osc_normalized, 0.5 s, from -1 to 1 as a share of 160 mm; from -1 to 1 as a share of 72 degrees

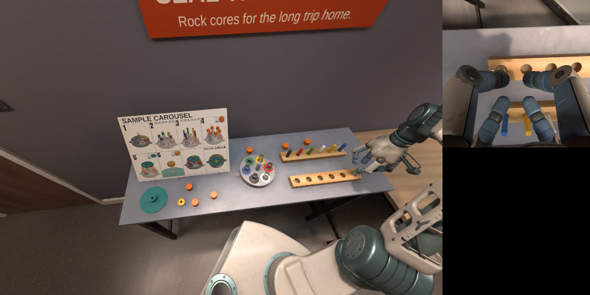R 575 -131 125, -1 1 -100, 16 99 1, 32, tips 0 -26 158, 26 0 158, 0 25 157, -26 0 157. Base. Head 31 55. Camera 2 200 714, 49 29 -82, 51 -86 0

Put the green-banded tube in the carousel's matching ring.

[0.102, -0.115, -0.284, -0.002, 0.002, 0.018, 0.60, 0.000, 0.000, 0.000, 0.000, 0.000, 0.000, 0.000, 0.000, 0.000, 0.000, 0.000, 0.000, 0.000, 0.000, 0.000, 0.000, 0.000]
